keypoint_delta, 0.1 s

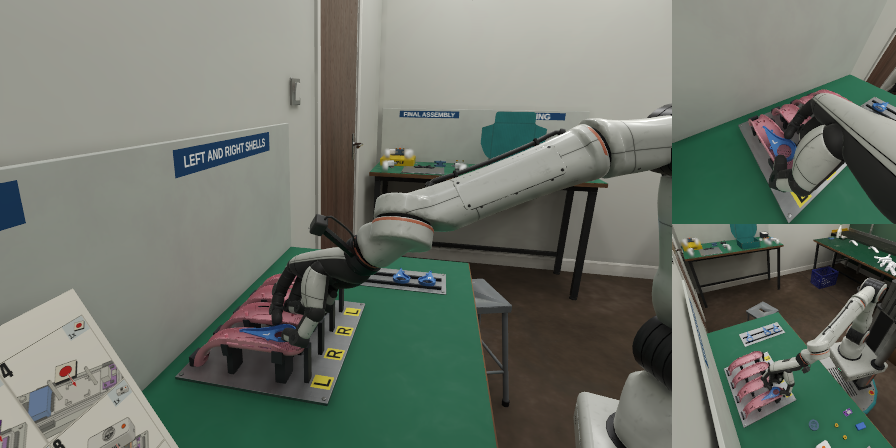R -91 384 636, -45 87 -22, -42 1 91, 21, tips 24 37 155, 24 95 157, 9 64 89, -15 61 80, -31 59 73. Base. Camera 476, 0 29 96, 100 -1 0

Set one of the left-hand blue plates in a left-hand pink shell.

R500509501494500512506500484t500505499i501495499m500500500r500501499l501499500 B500500500
